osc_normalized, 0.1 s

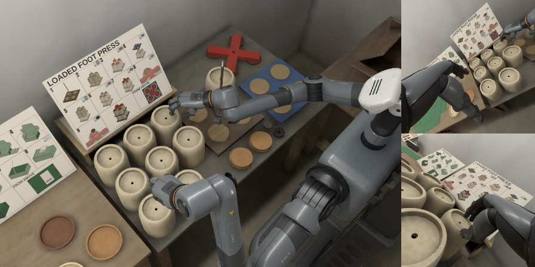R 661 180 178, 37 25 -89, 74 50 45, 29, tips 16 24 123, 26 69 125, 6 70 125, -13 40 66. L 337 496 424, 0 0 -100, -100 0 0, 96, tips 17 13 122, 29 -106 123, 6 -107 125, -13 -40 67. Base. Camera 0 740 1399, 37 -38 -84, -72 -70 0

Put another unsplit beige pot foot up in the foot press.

[-0.004, -0.002, -0.051, 0.000, 0.000, 0.000, 0.40, 0.000, 0.000, 0.000, 0.000, 0.000, 0.000, 0.000, 0.000, 0.000, 0.000, 0.000, 0.000, 0.000, 0.000, 0.000, 0.000, 0.000, 0.000, -1.00, 0.000, 0.000, 0.000, 0.000, 0.000, 0.000, 0.000, 0.000, 0.000, 0.000, 0.000, 0.000, 0.000, 0.000, 0.000]
